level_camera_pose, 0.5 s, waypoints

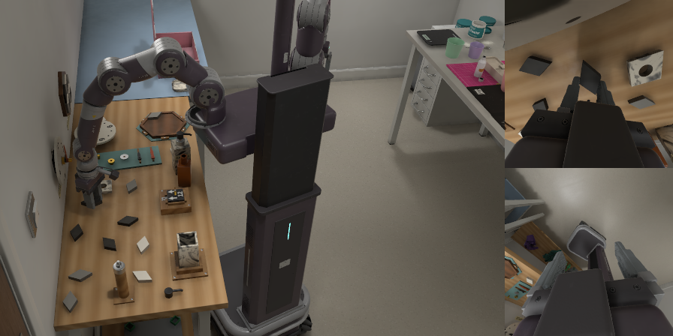R 287 1059 1859, 0 100 0, 97 0 -23, 94. L -475 1283 1318, 0 100 0, 34 0 94, 35. Base. Camera 1336, 3 64 76, 100 -5 0
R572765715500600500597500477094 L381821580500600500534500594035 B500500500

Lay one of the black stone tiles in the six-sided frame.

L398812605501600500545499589027
